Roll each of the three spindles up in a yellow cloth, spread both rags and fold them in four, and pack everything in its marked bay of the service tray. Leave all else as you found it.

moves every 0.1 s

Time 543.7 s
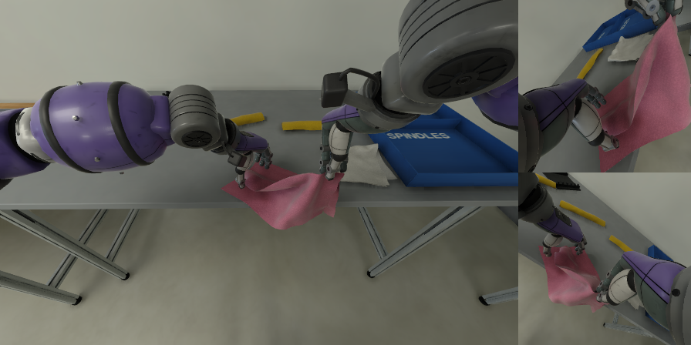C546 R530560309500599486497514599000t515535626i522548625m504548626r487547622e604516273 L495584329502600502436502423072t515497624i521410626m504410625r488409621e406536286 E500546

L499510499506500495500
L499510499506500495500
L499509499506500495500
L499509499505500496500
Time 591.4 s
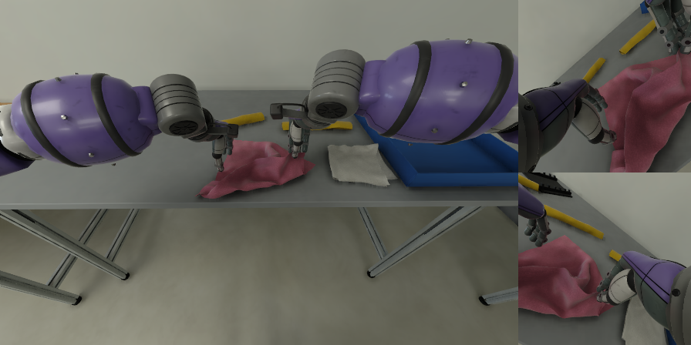C546 R521576342500600500497500600000t514535626i522548625m504548626r487547622e591526286 L475583341500600501486501401049t515486624i521421626m504421625r488420622e403536283 E500546

L500503501500501500500t500497500i500502500m500501500r500502500
L499506501500503500500t500492499i500504499m500502499
L499510501500504500500t500498500i500501500m500501500
L499513501500504500500t500501500m500501500
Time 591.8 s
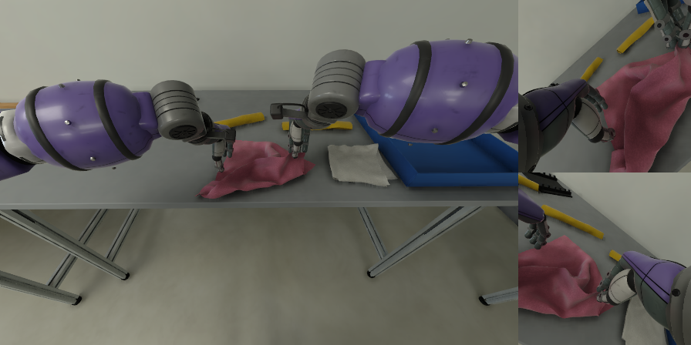C546 R521576342500600500497500600000t514535626i522548625m504548626r487547622e591526286 L475586342500600501482501402043t515481624i521423625m504422625r488422622e402537283 E500546

L500515501500503500500
L499514501500502500500
L500511501
L500509500
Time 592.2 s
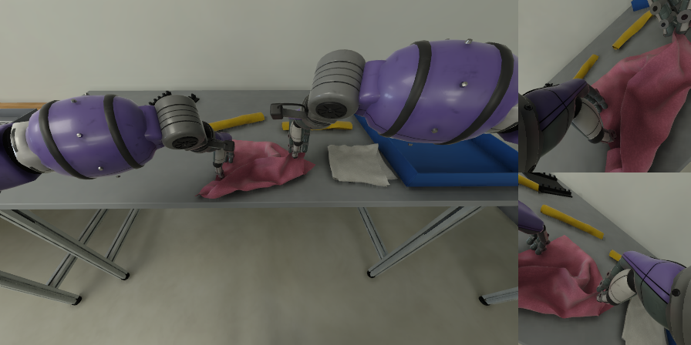C546 R521576342500600500497500600000t514535626i522548625m504548626r487547622e591526286 L475592342500600501479501402046t515483624i521422626m504423625r488422622e402540282 E500546

L500505500
hold
hold
Lt500495500i500505500m500505500r500505500
hold
